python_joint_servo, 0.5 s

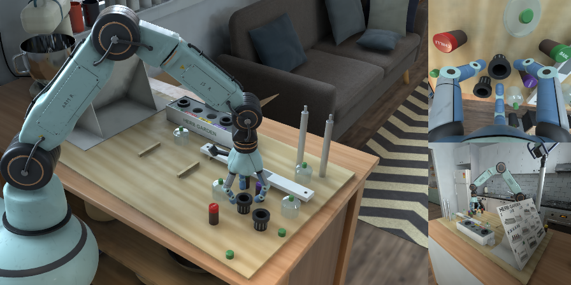R joints 48 27 99 7 48 -34, 333 -378 68, 1 -1 -100, 95 -32 1, 56, tips 0 -36 147, 31 18 146, -31 18 146. Torso joints 280. Base. Camera -524 -929 889, 67 51 -54, 60 -80 0
arm.servo_j([0.833, 0.479, 1.730, 0.128, 0.835, -0.594])
arm.gripper.move(0.056)
arm.move_thumb(0.000, -0.036, 0.147)
arm.move_index(0.031, 0.018, 0.146)
arm.move_middle(-0.031, 0.018, 0.146)
torso.move(0.280)
base.move(0.000, 0.000, 0.000)

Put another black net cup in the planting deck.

arm.servo_j([0.831, 0.493, 1.738, 0.131, 0.813, -0.595])
arm.gripper.move(0.038)
arm.move_thumb(0.000, -0.026, 0.147)
arm.move_index(0.024, 0.014, 0.146)
arm.move_middle(-0.024, 0.014, 0.146)
